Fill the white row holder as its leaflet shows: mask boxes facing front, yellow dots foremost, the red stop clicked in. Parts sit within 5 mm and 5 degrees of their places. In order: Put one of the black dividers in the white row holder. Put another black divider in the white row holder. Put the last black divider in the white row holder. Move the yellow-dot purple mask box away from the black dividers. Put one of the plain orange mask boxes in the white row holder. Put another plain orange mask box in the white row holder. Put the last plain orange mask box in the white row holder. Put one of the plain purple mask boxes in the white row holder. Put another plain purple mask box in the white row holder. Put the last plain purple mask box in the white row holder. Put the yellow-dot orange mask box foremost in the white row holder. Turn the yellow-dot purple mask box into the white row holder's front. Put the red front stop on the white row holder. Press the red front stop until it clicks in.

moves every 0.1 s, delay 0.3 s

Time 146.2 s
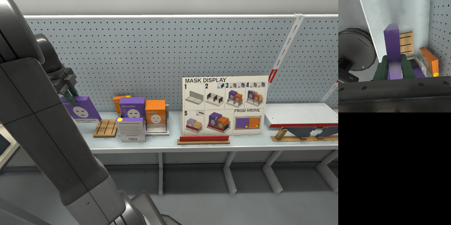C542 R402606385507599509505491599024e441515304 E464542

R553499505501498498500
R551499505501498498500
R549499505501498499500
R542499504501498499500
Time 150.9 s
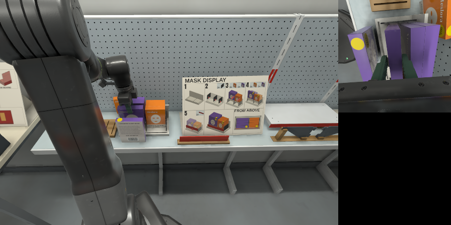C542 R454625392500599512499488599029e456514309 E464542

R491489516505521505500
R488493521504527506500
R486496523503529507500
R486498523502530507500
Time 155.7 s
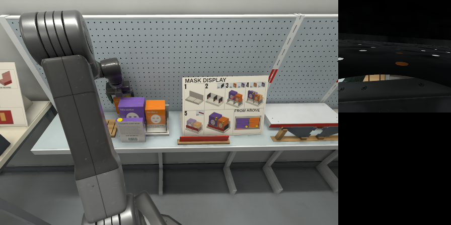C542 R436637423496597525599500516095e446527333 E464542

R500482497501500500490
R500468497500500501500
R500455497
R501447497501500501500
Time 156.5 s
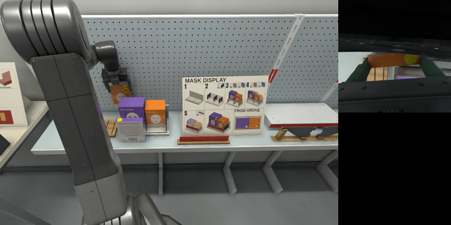C542 R436615422495596526599501516093e449521324 E464542

R523455479501502502500
R530465473500503502500
R535478468500503502500
R538488465500503502500
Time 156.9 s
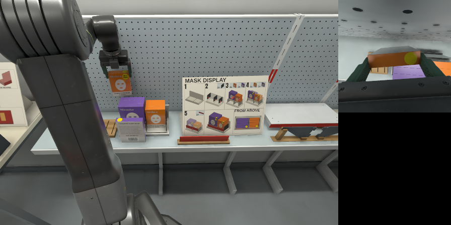C542 R442593417492596527599504515093e454516313 E464542

R540495463500503502500
R542498464500504501500
R542500465499504501500
R544500468499504502500
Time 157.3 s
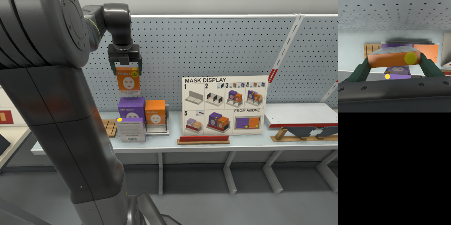C542 R457585403490595528599508511093e460511298 E464542

R546501472500504502500
R540513480500503501500
R527532490499503501500
R513547499
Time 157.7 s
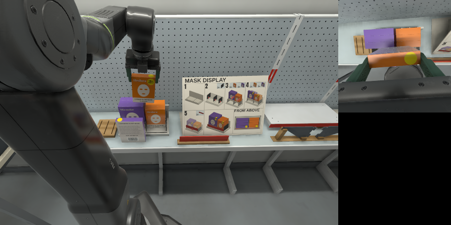C542 R476585389488595528599511505093e464509285 E464542

R503551503500501500500
R498544503
R497531502
R497518501
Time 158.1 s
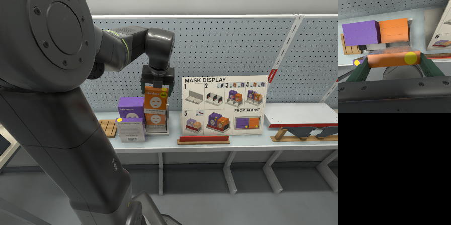C542 R486600385487595528599513502093e466509286 E464542

R498507500
hold
hold
R499505500
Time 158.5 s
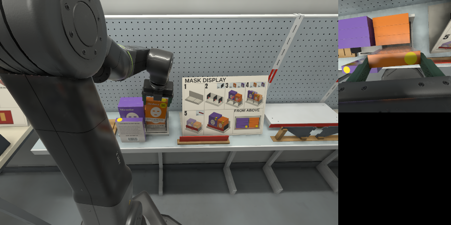C542 R485613387488595528599512502093e467510293 E464542

R499510501
R502510501
R505506500500500499500
R500505499500500495500
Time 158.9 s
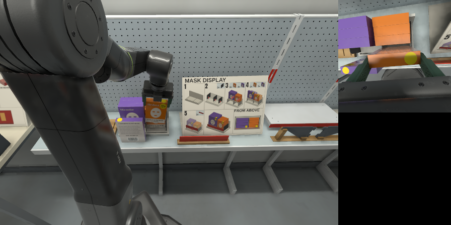C542 R485614387488595528599512501093e467510294 E464542

R493508500500500491500
R489515501500500491500
R490521501500500494500
R494525501
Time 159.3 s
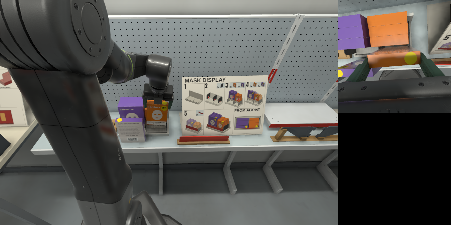C542 R485618387492596528600508501093e467511296 E464542

R498525501
R500517502
R500509502
R499505501
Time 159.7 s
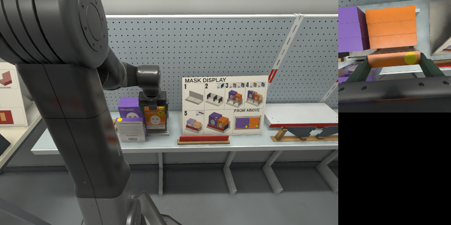C542 R482627388499596528600500502093e465512301 E464542

R499503500
R500501499
hold
hold
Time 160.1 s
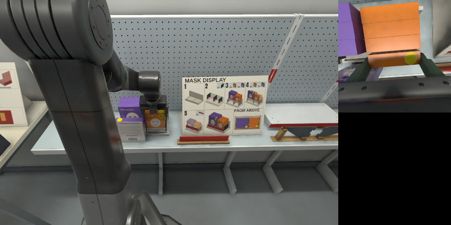C542 R482632389499596528600500501093e465513306 E464542

R500500500500500499514
R500500500500500499511
hold
hold
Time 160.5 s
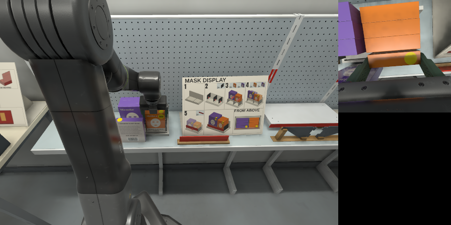C542 R482632389499596528600500501093e465513306 E464542

R499500499
hold
R500495499
R500487499
R500481499
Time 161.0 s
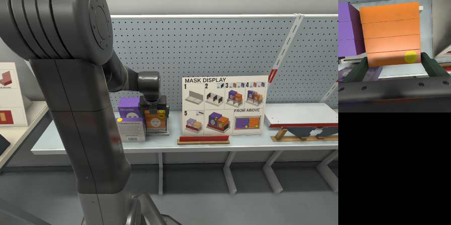C542 R482632389500596528600500501104e465513307 E464542

R499480499
R498481498498498500500
R496484497494495499500
R492488495492488497500
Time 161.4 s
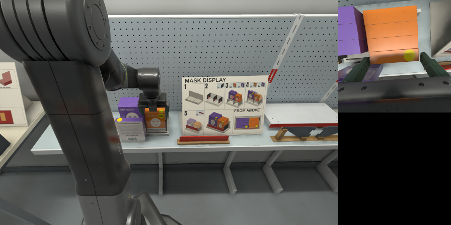C542 R482628389500596528600499502104e465512303 E464542

R487491493491479496500
R483493491492474495500
R481495490493471495500
R480497490495469496500
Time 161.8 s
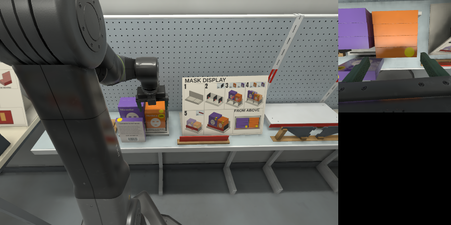C542 R481621388500598521599498511104e464512300 E464542

R480498491496468497500
R480498491496468497500
R480499491496468498500
R480500491497468498500
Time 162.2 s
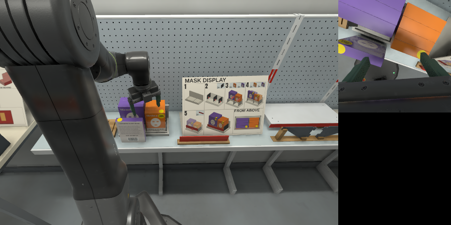C542 R473619384500599511585494552104e463511300 E464542

R480500491497468499500
R480499491497469499500
R481499492497471499500
R484500493498475500500
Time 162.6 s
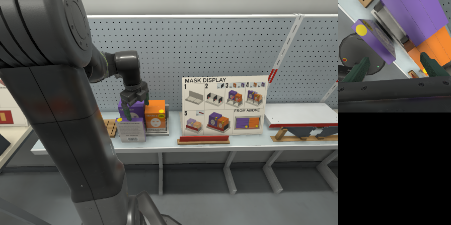C542 R464618381500600505551495586104e461511299 E464542

R489500494498482500500
R493500496499489500500
hold
hold
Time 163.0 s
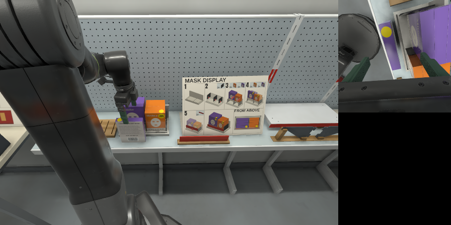C542 R456618377500600501510499600104e459511298 E464542

hold
R500499499500500500460
R500499499500500500460
R500500500500500500460
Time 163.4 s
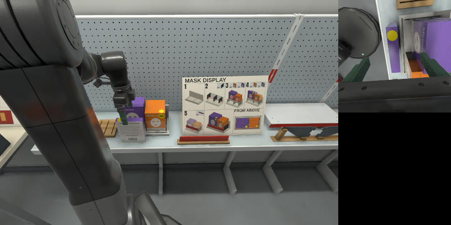C542 R454618377500600500500500600104e459511298 E464542

R500500500500500500460
R500500499500500500475
hold
hold
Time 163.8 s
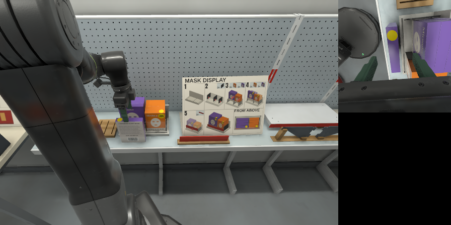C542 R454618377500600500500500600064e459511298 E464542

hold
hold
hold
R500504499
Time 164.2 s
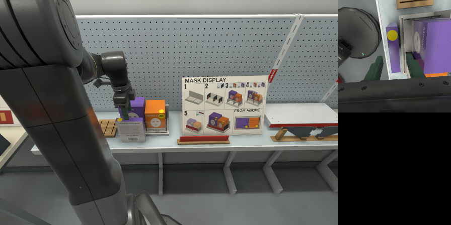C542 R454618377500600500500500600047e459511298 E464542

R500511499
R500517499
R500520499
R500519499
R500517499
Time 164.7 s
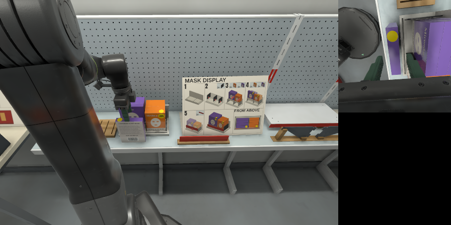C542 R455622376500600500500500600047e458511299 E464542

R499511499
R500505499
R500501499
hold
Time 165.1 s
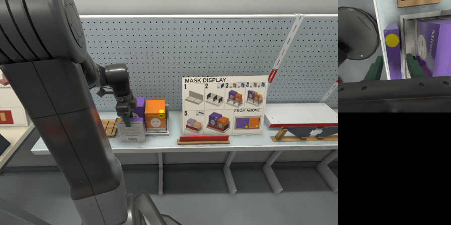C542 R455630376500600500500500600047e457513304 E464542

hold
R500499499500500500460
R500499499500500500460
R500500499500500500460
R500500499500500500465
hold
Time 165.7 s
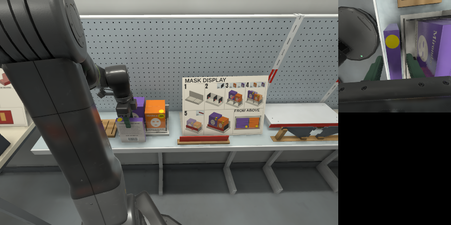C542 R454630376500600500500500600047e457513305 E464542

hold
R500494500
R500484500
R500471499502502499500
R500459498504506498500
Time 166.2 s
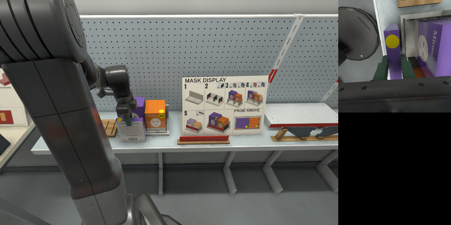C542 R454630376500600500500500600024e457513305 E464542

R500456495504513497500
R500460491504522498500
R499471489504530499500
R499485486504536501500
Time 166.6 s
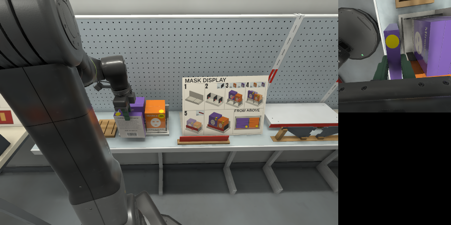C542 R455619376502600503504497600024e459511296 E464542

R499495487503539502500
R499498489503541502500
R498499491503541502500
R497499494503541503500
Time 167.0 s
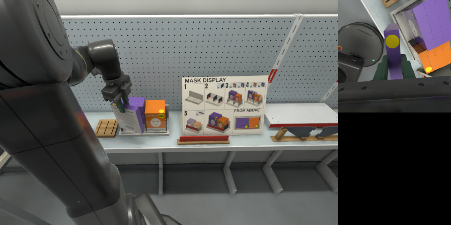C542 R454607372505600507545491589024e462509285 E464542

R498500497503541503500
R498500499504541503500
R498499502504541503500
R498499504504542503500
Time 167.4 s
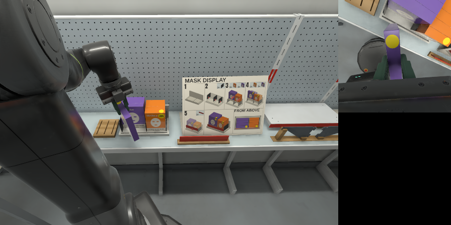C542 R453606368507599508588491546024e463509281 E464542

R498500507504541503500
R498500509504541503500
R498499511504541504500
R498499513505540504500
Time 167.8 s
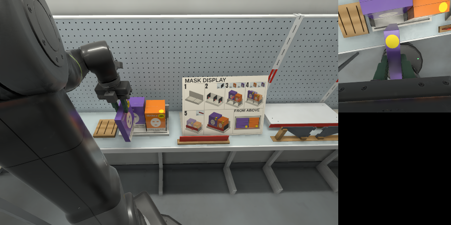C542 R453606369508599509599494485024e462509281 E464542

R498499515505540504500
R498499517504539504500
R498499517504538504500
R498500516504535503500
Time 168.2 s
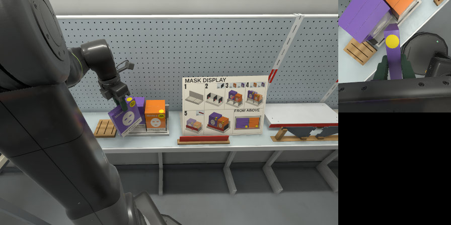C542 R452606374508599510572501431024e461509285 E464542

R498499514504529502500
R499499510503520502500
R500499505502512501500
R500499502
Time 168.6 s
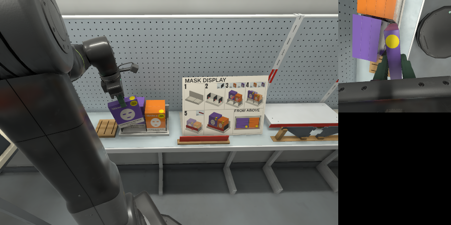C542 R451606381509599511524509403024e459510291 E464542

R499499500500501500500
hold
hold
R502505499
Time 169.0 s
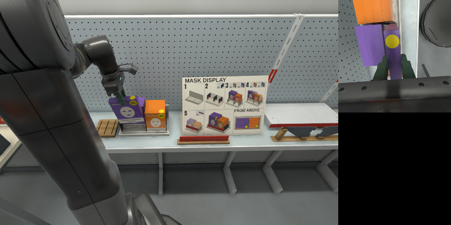C542 R451606384510599512503512401024e458510294 E464542

R502510499
R498509500
R494506500500501501500
R499506500500501504500
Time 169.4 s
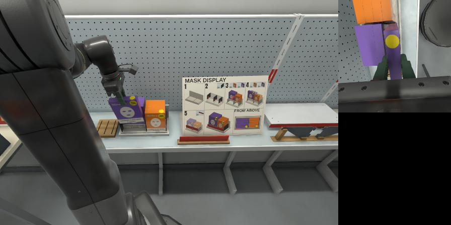C542 R451607384510599512503511401024e458511295 E464542

R507508500500500507500
R510514500500500507500
R508521501501500505500
R505525502
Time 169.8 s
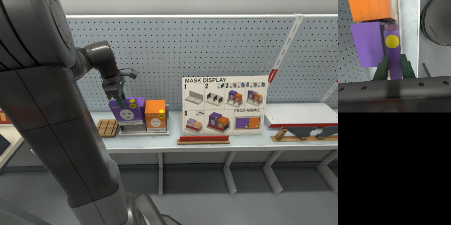C542 R450611385508599511502511401024e457511296 E464542

R502524502
R500517502500500500500
R500510502
R500505501
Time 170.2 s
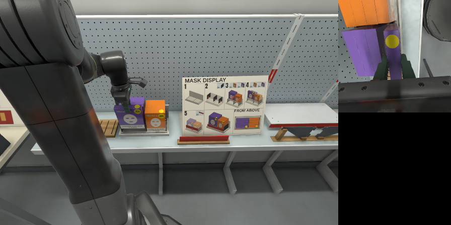C542 R454620385500599512501512401024e458512300 E464542

R500503499
hold
hold
hold
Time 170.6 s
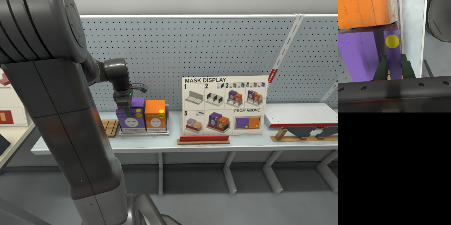C542 R454626386500599512501512401024e457513304 E464542

R500501499499500500515
R500501499499500500505
hold
hold
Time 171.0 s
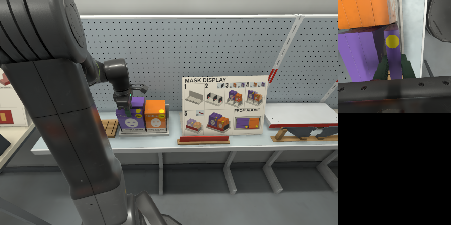C542 R454626386500599512501512401024e457513304 E464542

hold
hold
R500494500
R500486500
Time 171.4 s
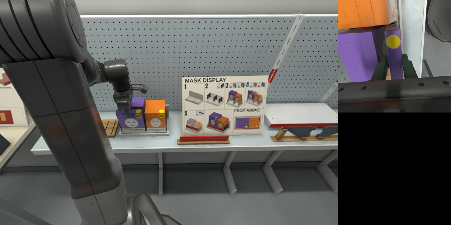C542 R454626386500599511501511401029e457513305 E464542

R500483499500500501500
R499485498500499503500
R502489498499496506500
R508494498498491511500
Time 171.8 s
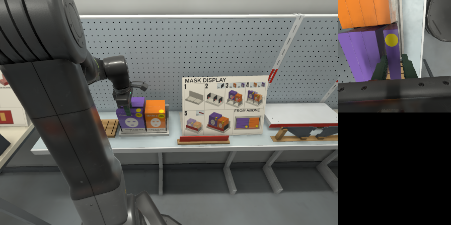C542 R454623386499599511501511401029e457513303 E464542

R516499497498485512500
R525500496500478511500
R531499495502473508500
R535499495505471506500
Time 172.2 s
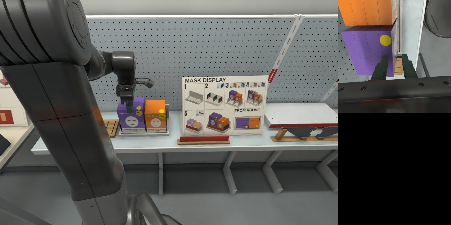C542 R456619386487599509509510401029e460512301 E464542

R536499495506470504500
R538499494507470502500
R538500495508470501500
R538500495509470501500
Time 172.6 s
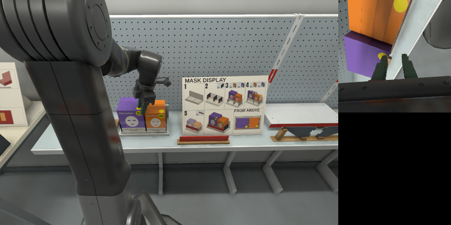C542 R470619384472596505546518413029e465513304 E464542

R539499495509470501500
R539499495510470501500
R538500495510470501500
R538500495510470501500
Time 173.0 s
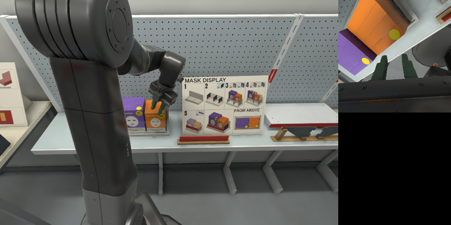C542 R486619382468595504578529444029e471514307 E464542

R538500495510470501500
R538499495510470501500
R538499495511471501500
R538499495512471501500
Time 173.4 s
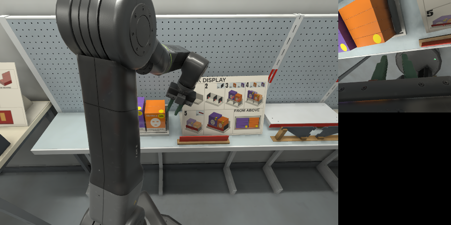C542 R504619380464593503593536488029e478516311 E464542

R538500495512471501500
R538500495511471501500
R539499495511471502500
R538499495512471502500
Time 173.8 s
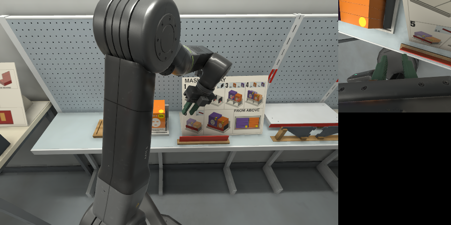C542 R520618378461592502587536535029e487519315 E464542

R538501495513471502500
R537503495513472502500
R537507496513472502500
R537512496513472502500
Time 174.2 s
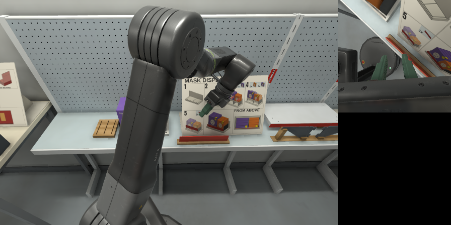C542 R537618376458591501561528574029e497524319 E464542

R535521496512474502500
R531530496511477501500
R524538497509482501500
R516543498507488501500
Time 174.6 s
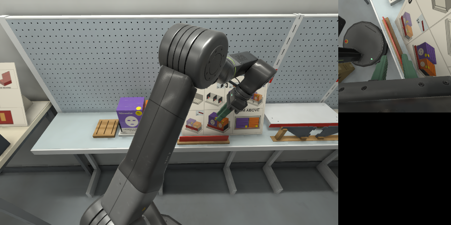C542 R554623374454589500524513596029e509531324 E464542

R509540498504493500500
R504530499
R500518499
R499507500500500500500
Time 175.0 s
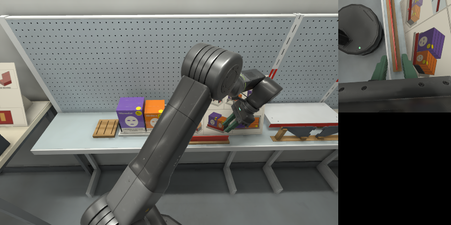C542 R563640373452588499500501600029e521542329 E464542

R499500500
hold
hold
hold
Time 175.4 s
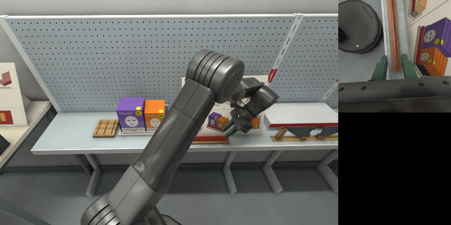C542 R564647373453588499499500600029e524546331 E464542

hold
hold
R499499500
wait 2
R506502500
R512506501
R511510500
R506513500501500499500
R500513500
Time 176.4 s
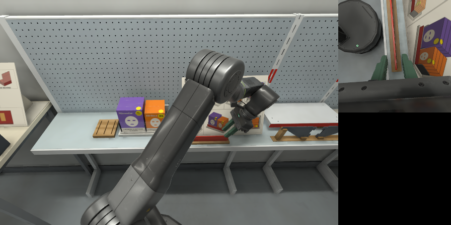C542 R565647373453588499499500600029e525547331 E464542

R495512499
hold
R498501500
hold
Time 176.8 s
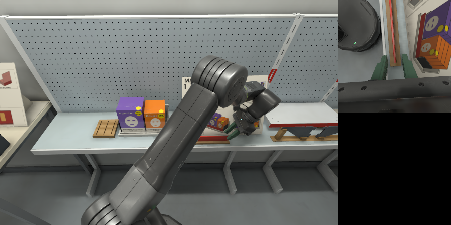C542 R568652373453588500499500600029e527550333 E464542

R499500500
hold
hold
R499499500500500500471
hold
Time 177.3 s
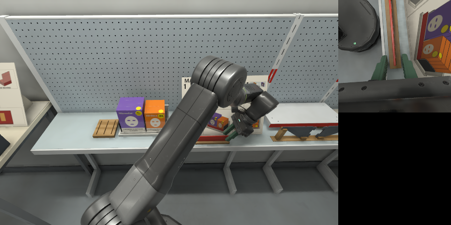C542 R567654373453588500499500600029e527551333 E464542

hold
hold
hold
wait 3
R499495499
